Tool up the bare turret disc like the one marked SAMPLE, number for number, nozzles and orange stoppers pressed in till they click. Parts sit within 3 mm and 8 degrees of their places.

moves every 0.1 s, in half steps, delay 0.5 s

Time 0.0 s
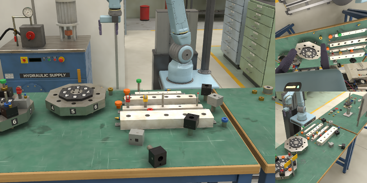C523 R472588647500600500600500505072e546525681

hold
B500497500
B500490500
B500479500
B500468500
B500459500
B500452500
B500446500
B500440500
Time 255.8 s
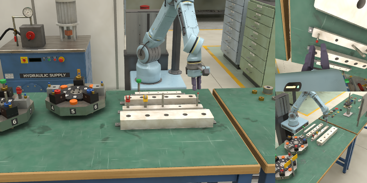C523 R567635569509598485416499445016e550538644

R505536492
R505544492
R503540494
R502534496
R502528496
R504516498
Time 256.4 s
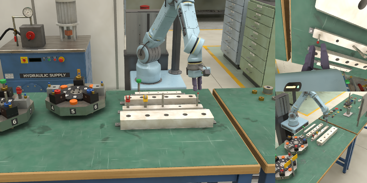C523 R567637568509598485416499445016e551540641

R508508503
hold
hold
R500500500498500500483
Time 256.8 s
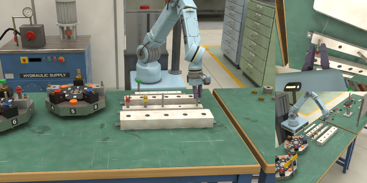C523 R568646567509598485416499445016e554544637

hold
hold
hold
hold
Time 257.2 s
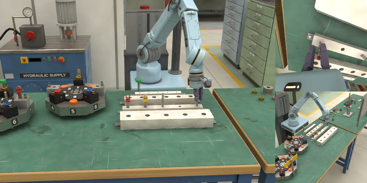C523 R569647567509598485416499445016e554544637

hold
hold
hold
R498482500
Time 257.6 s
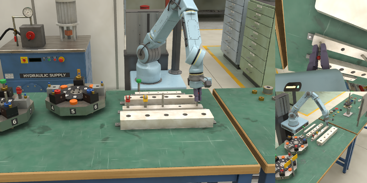C523 R569647567509598484416499445007e554544637

R496462500e484484514
R486440499500502500500
R468430499502506500500
R436436499502510500500
R404448496502516500500
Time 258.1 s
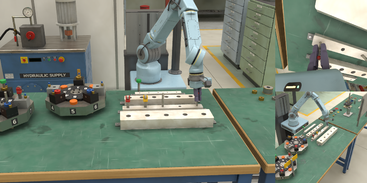C523 R569647567509598484416499445007e554544637

R390458495502520500500
R390460497502520502500
R388462498502520502500
R384468496502520500500
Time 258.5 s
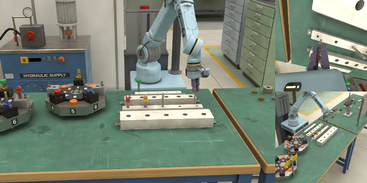C523 R564634567509598484415499448007e550539642

R384478496500520500500
R382486496500520500500
R380488496500522502500
R382488494500520502500
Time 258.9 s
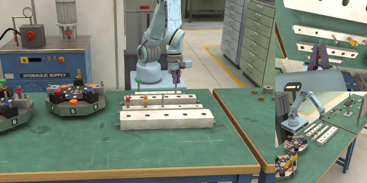C523 R540624566506599484408499460007e540534646

R384488496500520500500
R382488496500520500500
R382488496500520502500
R382488496500522502500
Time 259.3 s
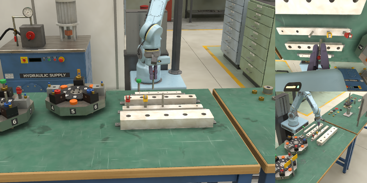C523 R511619565503599484403499477007e529533644

R382488496500522500500
R380488496500520500500
R382488496500520500500
R382488496498520502500
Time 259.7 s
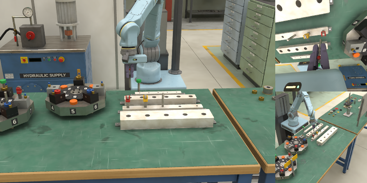C523 R488617564501599484400499491007e524534640

R382490496498520502500e435530469
R382492496498520502500
R380492496498520502500
R382492494498520500500
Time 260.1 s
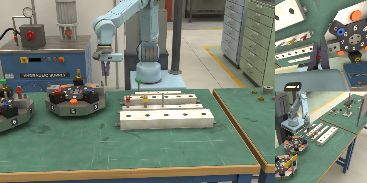C523 R458614563498599484400499509007e511540631

R392494495498518500500
R406500496498516502500
R438514498500512502500
R466526498
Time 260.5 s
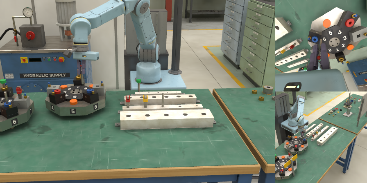C523 R432612562494599484403499524007e496548623

R486526499500502502500
R494522499
R500512500
hold
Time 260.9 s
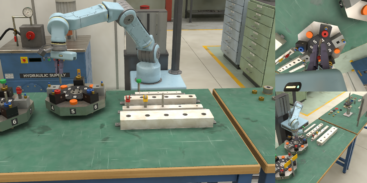C523 R412613562493598484407499536007e481558619

hold
hold
hold
R500500500498500498500
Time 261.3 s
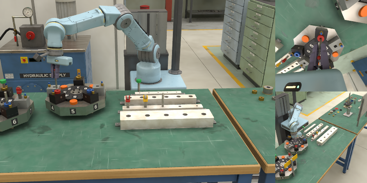C523 R410617561492598484407498536007e480560618

R502504500
R502508502498500498500
R502510500
R500510500
R500512500
R500512500
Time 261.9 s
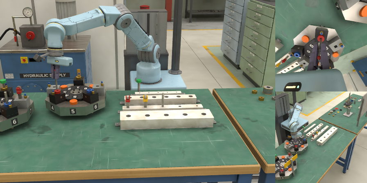C523 R410617562493598483407499536007e480560618

R500512500
R500510500
R500510500
R500512500
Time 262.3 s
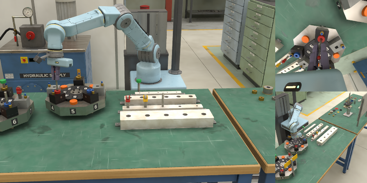C523 R410619562493598483407500536007e480560618

R500512500
R500510500
R500510500
R500512500
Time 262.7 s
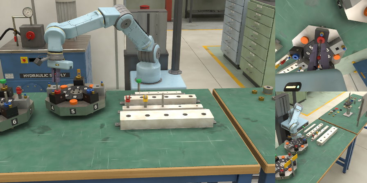C523 R410622562493598483407500536007e480561617

R500512500
R500512500
R500510500
R500510500
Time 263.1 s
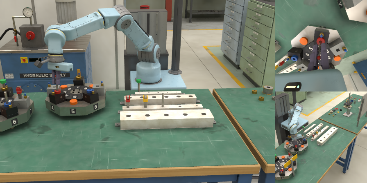C523 R410624562493598483407500536007e480561617

R502512500
R502512500
R500508500
R498506500
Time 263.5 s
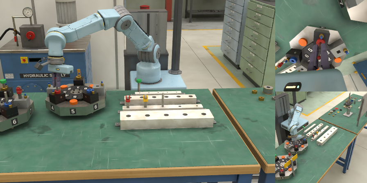C523 R410627562493598483407500536007e480562616

R498508500
R498512500
R500500500
hold
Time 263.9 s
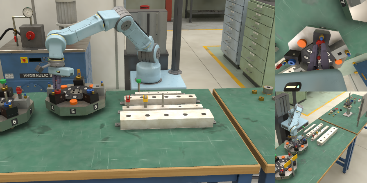C523 R410630562493598483407500536007e480562616

hold
hold
hold
hold
R498500500500500500510
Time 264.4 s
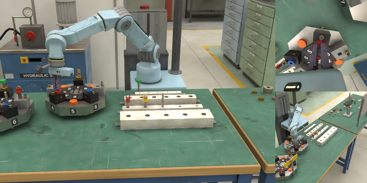C523 R410630562493598483407500536007e480562616

hold
hold
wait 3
R498500500
R496498502
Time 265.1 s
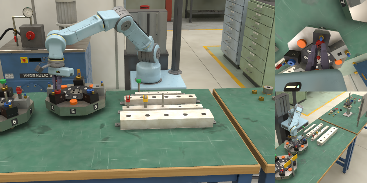C523 R410630562493598483407500536017e480563616

R496484502
R498464502
R500442502
R495432506502500498500
R481454530508500497500
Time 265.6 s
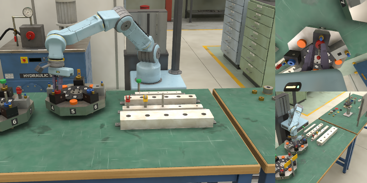C523 R410629562493598483407500536017e480563616

R464490555517500494500
R462522558519500494500
R467542549517500496500
R478540536513500495500
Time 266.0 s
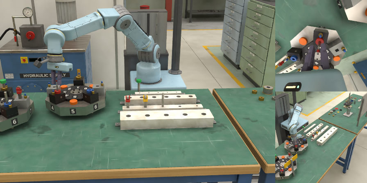C523 R409620562493598483407500536017e479560618

R483530524508500497500
R488522517504500498500
R493514511504500498500
R497508506
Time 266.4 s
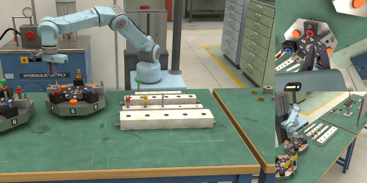C523 R403618572497600492407500536017e474562619

hold
R500500500
hold
hold
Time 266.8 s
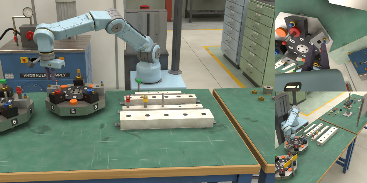C523 R399625578499600499407500536017e470565619

R500502500
R500506500
R500510500
R500510500
R500508500
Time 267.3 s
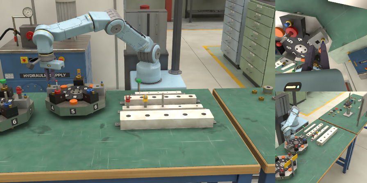C523 R399626578500600500407500536017e470566619

R500506500
R500506500
R500508500
R500508500
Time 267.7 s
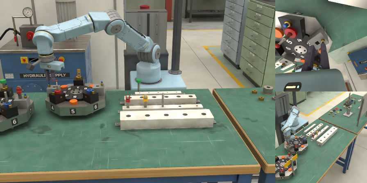C523 R399628578500600500407500536017e470566619

R500512500
hold
R500506498
R500500498
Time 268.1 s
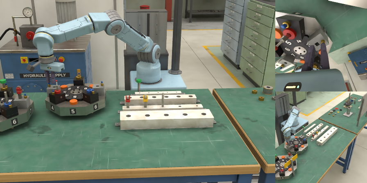C523 R399629579499600500407499536017e470567618

R500496500
R500490500
R500488500
hold
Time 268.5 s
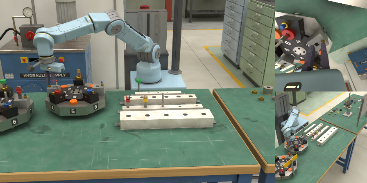C523 R399629579499600500407499536017e470567618

hold
R513494513
R527486529
R543486547
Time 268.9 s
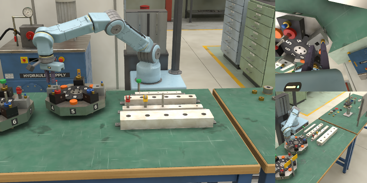C523 R399628578500600500407500536017e470567618

R556494562
R569498575
R574498582
R569500575
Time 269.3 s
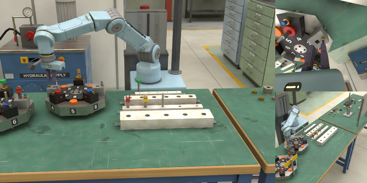C523 R402626581500600500407500536017e473562620

R560500565
R545502551
R531502535
R520502522
